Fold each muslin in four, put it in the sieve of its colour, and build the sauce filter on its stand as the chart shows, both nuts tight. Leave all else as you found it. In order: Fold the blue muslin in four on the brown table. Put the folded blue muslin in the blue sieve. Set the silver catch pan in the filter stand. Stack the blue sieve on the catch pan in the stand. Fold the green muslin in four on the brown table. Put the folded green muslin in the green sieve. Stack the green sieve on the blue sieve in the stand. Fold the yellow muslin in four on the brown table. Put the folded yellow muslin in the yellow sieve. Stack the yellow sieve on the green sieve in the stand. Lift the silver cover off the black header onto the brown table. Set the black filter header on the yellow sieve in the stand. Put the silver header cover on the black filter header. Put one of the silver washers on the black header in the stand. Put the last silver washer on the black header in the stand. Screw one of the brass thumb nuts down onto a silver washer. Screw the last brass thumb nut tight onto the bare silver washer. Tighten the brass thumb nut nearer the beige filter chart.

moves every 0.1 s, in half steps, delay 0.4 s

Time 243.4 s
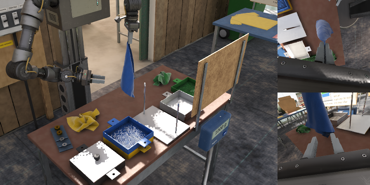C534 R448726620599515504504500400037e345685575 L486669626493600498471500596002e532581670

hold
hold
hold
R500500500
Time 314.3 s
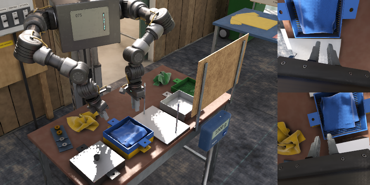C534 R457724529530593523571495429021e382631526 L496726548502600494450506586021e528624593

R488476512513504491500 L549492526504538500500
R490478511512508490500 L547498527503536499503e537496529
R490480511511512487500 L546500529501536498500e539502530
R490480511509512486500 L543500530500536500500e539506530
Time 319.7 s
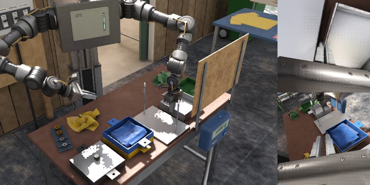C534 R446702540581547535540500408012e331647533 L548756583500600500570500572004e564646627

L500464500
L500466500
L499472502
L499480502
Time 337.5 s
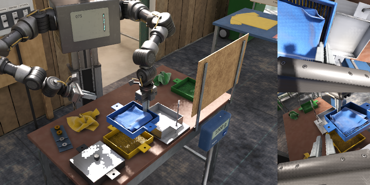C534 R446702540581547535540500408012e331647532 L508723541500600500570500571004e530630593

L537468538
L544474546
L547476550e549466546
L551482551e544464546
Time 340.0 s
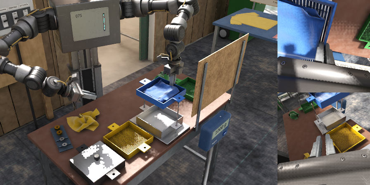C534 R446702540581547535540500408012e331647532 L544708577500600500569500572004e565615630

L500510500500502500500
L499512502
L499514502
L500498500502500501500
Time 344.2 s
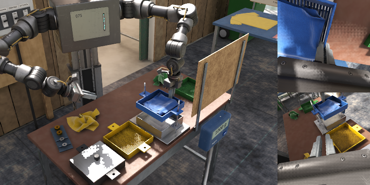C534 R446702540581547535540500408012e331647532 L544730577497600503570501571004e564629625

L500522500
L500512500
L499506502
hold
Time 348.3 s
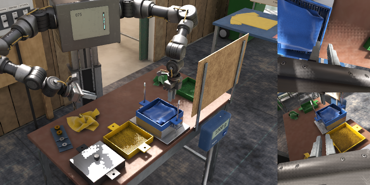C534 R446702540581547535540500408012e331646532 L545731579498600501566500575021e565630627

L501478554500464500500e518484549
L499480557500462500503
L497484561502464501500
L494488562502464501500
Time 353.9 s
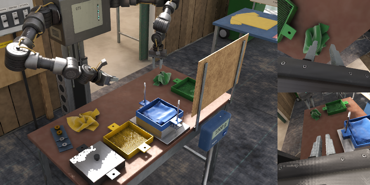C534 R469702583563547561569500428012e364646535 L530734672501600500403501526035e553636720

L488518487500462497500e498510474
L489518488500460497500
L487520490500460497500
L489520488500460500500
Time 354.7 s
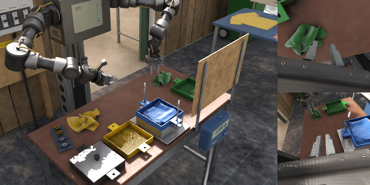C534 R469702583563547561569500428012e364646535 L525742667503600501404503472035e551643711

L494524494500462497500
L497528497500466497500
L500532500500472497500e495520491
L503536500500478500500e494520494
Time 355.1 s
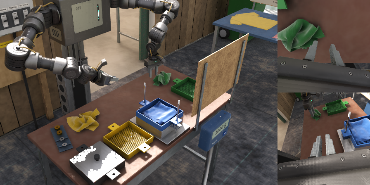C534 R469702583563547561569500428012e364646535 L524746665503600503415504448035e550647708

L506540500500484500500
L507536502500490500500
L510526504500492497500
L511516506
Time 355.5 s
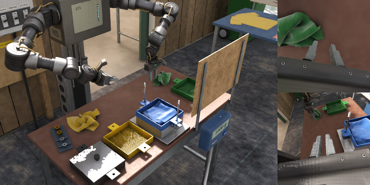C534 R469702583563547561569500428012e364646535 L523751665504600504430506429035e549651706

L513512507
L514508509
L511504506
L507500504
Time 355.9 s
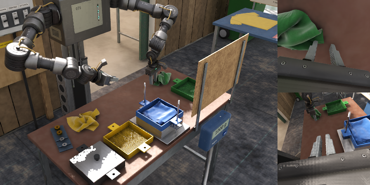C534 R469702583563547561569500428012e364646535 L524758665504600505436506423035e548656705

hold
hold
hold
hold
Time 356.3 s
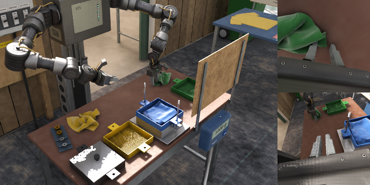C534 R469702583563547561569500428012e364646535 L527760666505600505437507423035e548656707

L500504500
L500506500
L499508501
L500506500
L500506500
L500506500
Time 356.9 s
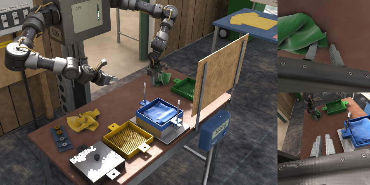C534 R469702583563547561569500428012e364646535 L527760667505600504437506423035e548656708

L500506500
L500506500
hold
hold
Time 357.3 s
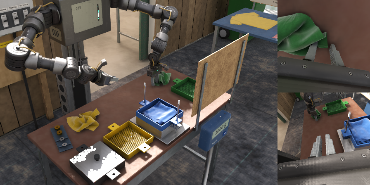C534 R469702583563547561569500428012e364646535 L527761667505600504437507423035e548657707

hold
hold
L500504500
hold
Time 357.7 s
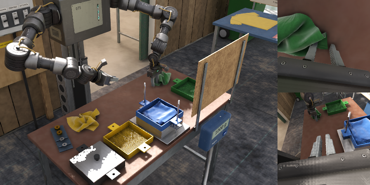C534 R469702583563547561569500428012e365646535 L527762667505600505437507423035e548658707

hold
L499506501499500501497
hold
L500506503501500501495
hold
L500506500
L500506500499500501500
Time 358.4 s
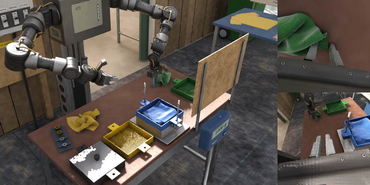C534 R469702583563547561569500428012e365646535 L527762667505600504437506423032e548658707

L500506500499500501496
hold
hold
hold
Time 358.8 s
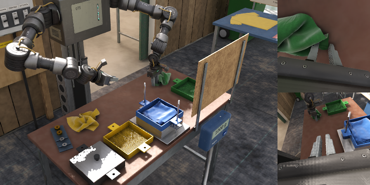C534 R469702583563547561569500428012e365646535 L527762667505600505437507423028e548658707

L500506500499500501496
hold
hold
hold
L497506500499500501495
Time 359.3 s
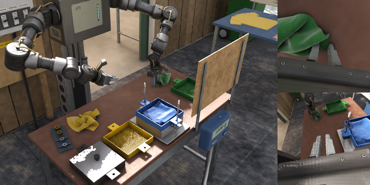C534 R469702583563547561569500428012e365646535 L527762667505600505437507423024e548658707

hold
hold
L500506500
L500506500500500500496
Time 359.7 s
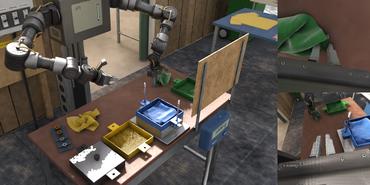C534 R469702583563547561569500428012e365646535 L527762667505600505437507423020e548658707

hold
hold
hold
L499506501499500501497
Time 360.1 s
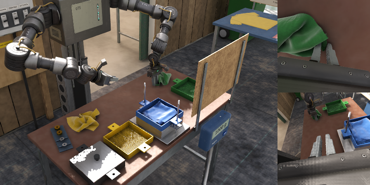C534 R469702583563547561569500428012e365646535 L527762667505600505437506423016e548658708

L499506501499500501505
hold
L500506500500500503490
hold
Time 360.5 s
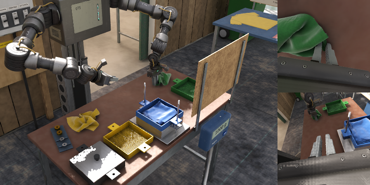C534 R469702583563547561569500428012e365646535 L527762667505600505437507423013e548658707

hold
hold
hold
R501496499 L500502500
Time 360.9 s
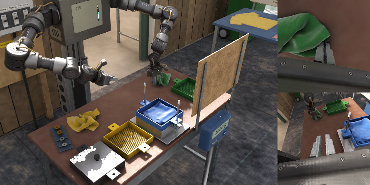C534 R469702583563547561569500428012e364646535 L527762667505600505437507423003e548658708

R501484499e500484500 L500490500e499488501
R500468500e500468500 L500474500e500472500
R501452501e500456500 L500454500e500456500
R499446501e499452499 L499444501e501450501
R499448501e500452500 L500446500e500452500
R499454501e500454500 L500454500e500454500
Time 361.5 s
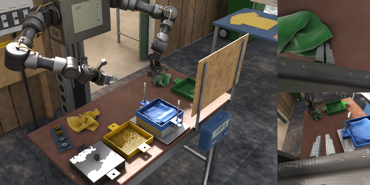C534 R469700582563547561569500428012e364645535 L527762667504600505437506423003e548657708

R500456500e500456500 L500456500e499456499
R500454500e500454500 L500454500e499454499
R500454500e500452500 L500452500e499454499
R499460501e503456500 L500460500e499458499
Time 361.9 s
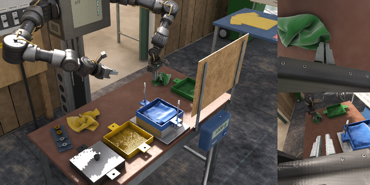C534 R469690583564547561569500428012e364636535 L527752667504600504437506423003e548648708

R500472500e503466500 L500474500e497468497
hold
hold
R500502500
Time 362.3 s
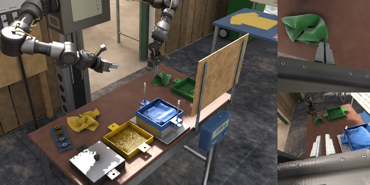C534 R469681583563547561569500428012e364627535 L527743667504600505437506423003e548639708

L500498500
hold
hold
R494506506501504499500 L500486500500504500500
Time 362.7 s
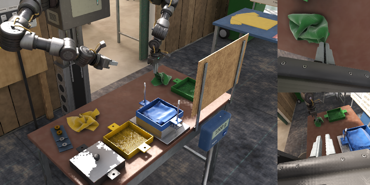C534 R469678583563547561569500428012e365622535 L527739667504600505437506423003e548635708

R488514511503506497504 L499470499500508500500
R481526521504512496500 L496448496500514500500
R475536526503516494506 L494432494499518501500
R470542532504518493500 L490422493499520501500
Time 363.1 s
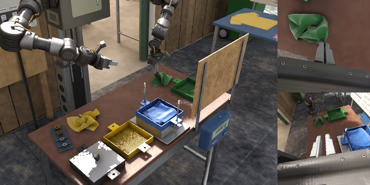C534 R469678583563547561569500428012e364622535 L527739667504600504437506423003e548635708

R470542532506518492500 L489422491500520503500
R472542532507520493500 L489424488500522503500e506446492
R474542531507520493504 L488428487500522503500e504448490
R475542532504520493500 L485430484499522501500e503448489
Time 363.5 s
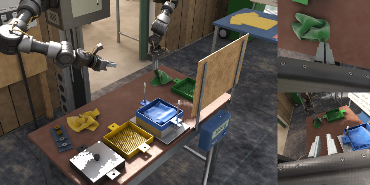C534 R466683586569544557564500423018e360627536 L527731666504600504431505428003e549629709

R475542532503520492500 L483432483499524501500e500444483
R475542535504520490500 L482428478500526503500e496430473
R477544533504520490504 L478428477500526503500e492424469
R478544535503520489500 L475428471500524503500e488424464
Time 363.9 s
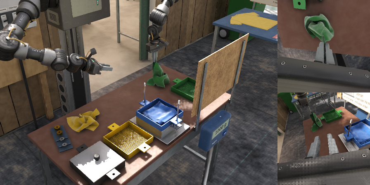C534 R461691592578539549553500415022e352636540 L525715664503600502421504439003e551619708

R481544535502520490500 L472434468500524503500
R482540534503520492500 L472434465499524501500
R484540532503520492504 L471440467499524501500
R485538531504520490500 L471444467499526501500e478442466
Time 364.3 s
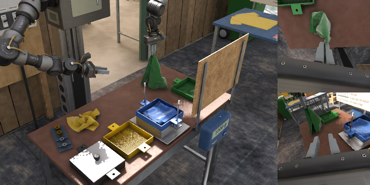C534 R456699599586532539542500409026e347647544 L521701660502600501412502453003e551606704

R487532527504520490500 L468452467500524503500e474440461
R488528522503518492500 L470458465501524501500e475448463
R490526521502514493500 L470462465500522500500
R492524521500512494500 L471468467500520500500
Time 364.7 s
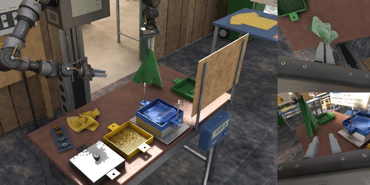C534 R452708605592526528529499404030e345659552 L516688654501600500405501468003e548595698

R492522521500512497503 L471468467499520501500
R494522522500512497500e504534533 L471468467499520501500
R494522520500510497500 L471470467500520500500
R494522520500510497500 L470472463500520500500
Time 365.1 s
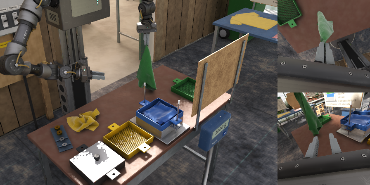C534 R450714610596520517518500402030e343670561 L509680647501600500401501484003e543585690

R493520515500510497500 L467476462500520500500
R494518514500512497500 L467476462500520500500
R497516514500510497503 L468478464500520500500
R498512516500510497500 L467484462500520500500e470484463
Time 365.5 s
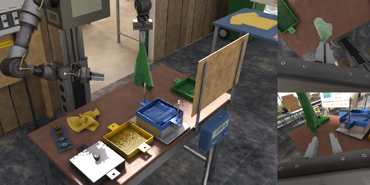C534 R449718614598518510510500401033e343677567 L504674640500600499400500498003e539580684

R500510511500510497500 L467488462500520500500e467484462
R500508508500510497500 L471492467500518500500
R501506504500508497500 L478494474499514501500
L488498484499508501500
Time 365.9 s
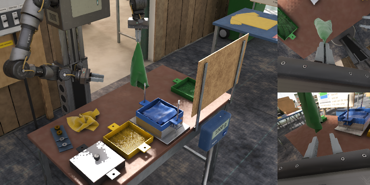C534 R447722617599516503503500400035e343683574 L497669633500600500401500511003e534577677

hold
hold
hold
hold
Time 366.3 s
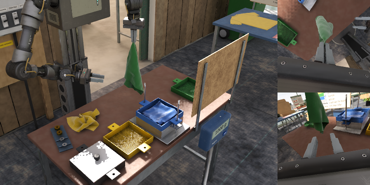C534 R447724619599514497497500400036e343687580 L492667626500600500403500523003e528575670

hold
hold
hold
hold
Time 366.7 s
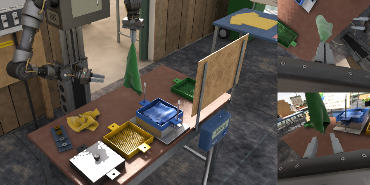C534 R448724619599514496496500400036e343687580 L491667625500600499403500525003e528575670

hold
hold
hold
hold
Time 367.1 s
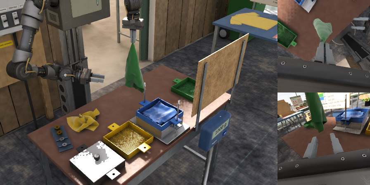C534 R448724619599514496496500400036e343687580 L491667625500600499403500525003e528575670

hold
hold
hold
hold
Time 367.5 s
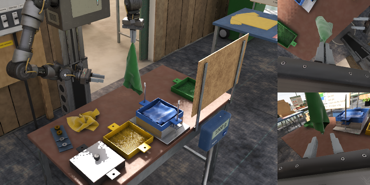C534 R448724619599514496496500400036e343687580 L491667625500600499403500525003e528575670

hold
hold
hold
hold
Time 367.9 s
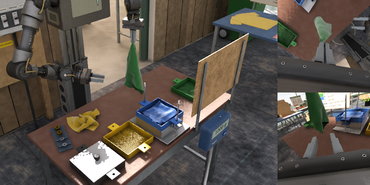C534 R448724619599514496496500400036e343687580 L491667625500600499403500525003e528575670

hold
hold
hold
hold
